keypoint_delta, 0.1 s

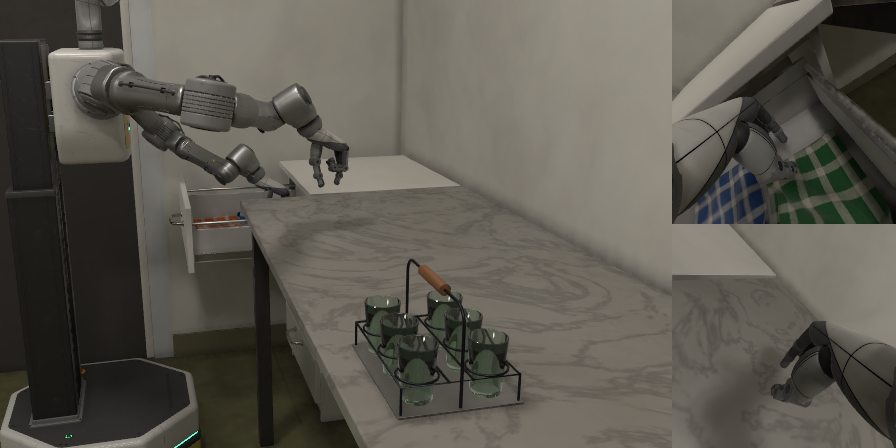R -19 396 1871, 0 100 0, 85 0 53, 17, tips 15 27 134, 16 74 136, 7 47 80, -11 43 71. L -195 631 2382, 1 100 0, -96 1 -28, 20, tips 14 -25 134, 17 -76 136, 7 -47 80, -11 -44 71. Base. Camera 1319, 0 26 96, 100 0 0

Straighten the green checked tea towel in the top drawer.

R500500500496499498503499503t500500500i500500500m500500500r500500500 L501508500499500500499500500t500500500i500501500m500500500r500500500
